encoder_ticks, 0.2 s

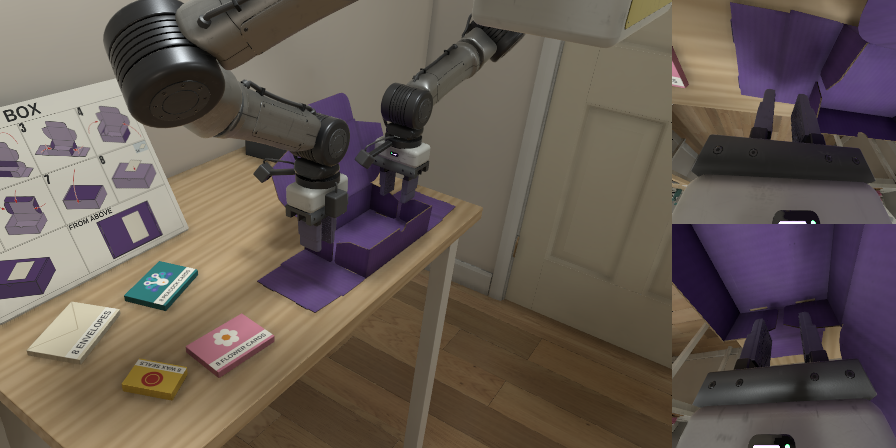R joints 39 27 -97 108 36 -78 1, 277 -62 869, 0 0 -100, 100 -2 0, 36. L joints 54 45 -115 117 41 -63 89, 273 199 886, -3 0 -100, -2 -100 0, 24. Torso joints 707. Base. Camera -238 873 1408, 50 -71 -51, -80 -60 5
2493,2355,940,3271,2460,1156,2057,36,2665,2558,740,3378,2515,1329,3062,24,707,0,0,2048

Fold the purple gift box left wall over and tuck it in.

2490,2353,939,3260,2464,1163,2052,37,2654,2624,720,3329,2489,1406,3002,24,707,0,0,2048
